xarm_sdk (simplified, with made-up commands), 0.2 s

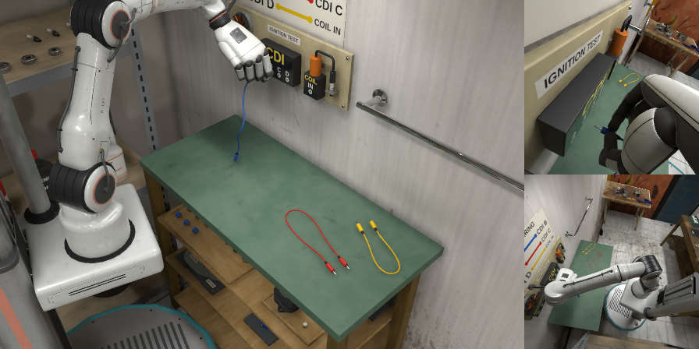R 618 282 282, 23 12 -97, 31 -95 -4, 0, tips 25 53 155, 26 77 157, 9 64 89, -14 60 80, -31 59 73. Base. Camera 67 -999 1049, 31 71 -63, 91 -41 -2
arm.set_servo_cartesian([618.4, 281.6, 282.3, -177.6, -14.8, 17.3])
arm.set_gripper_position(0)
arm.move_thumb(24.9, 53.1, 154.7)
arm.move_index(26.1, 77.3, 156.8)
arm.move_middle(9.3, 63.9, 89.2)
arm.move_ring(-14.1, 60.5, 80.0)
arm.move_little(-31.4, 58.9, 72.5)
base.move(0.0, 0.0, 0.0)

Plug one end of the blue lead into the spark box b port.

arm.set_servo_cartesian([629.1, 283.7, 282.2, -177.6, -15.2, 17.3])
arm.move_thumb(28.9, 79.8, 138.6)
arm.move_index(32.1, 52.2, 139.7)
arm.move_middle(9.3, 64.0, 89.9)
arm.move_ring(-14.3, 60.8, 80.4)
arm.move_little(-30.3, 58.9, 73.0)
base.move(0.0, -0.1, 0.0)
